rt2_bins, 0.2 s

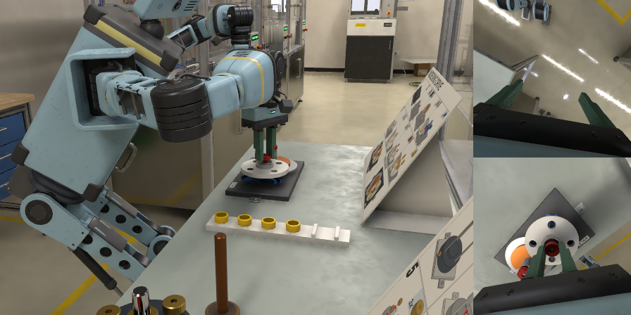R 429 -286 82, 0 0 -100, -78 -62 0, 26. L 407 260 176, 0 1 -100, 0 100 1, 110. Base. Camera 310 -1318 422, 5 95 -32, 100 -5 -1

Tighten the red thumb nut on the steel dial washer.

0 128 128 128 127 127 40 219 128 128 128 128 128 128 0 128 128 128
